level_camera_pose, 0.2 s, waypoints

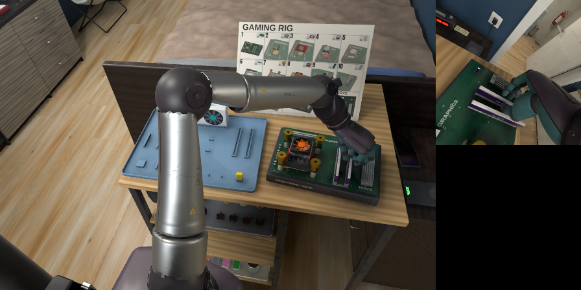R 306 687 559, 0 100 -3, 91 -1 -40, 13, tips 15 33 124, 24 61 126, 7 61 125, -10 41 60, -22 40 55. Base. Camera 774, -6 73 68, 100 8 0
R576672390500600497591499460013t500500500i500500500m500500500r500500500l500500500 B500500500

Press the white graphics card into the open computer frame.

R576668390500600498591499460013i500501500r500499505l500499505 B500500501
